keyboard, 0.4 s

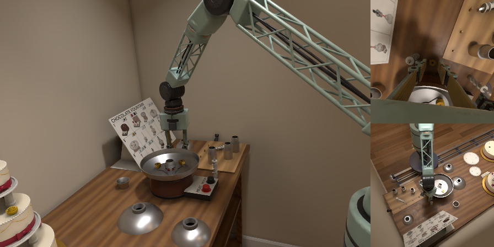R -76 603 1210, 0 100 0, 98 0 -19, 42. Camera 665, -2 33 94, 100 7 0

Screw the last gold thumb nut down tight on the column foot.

> f25
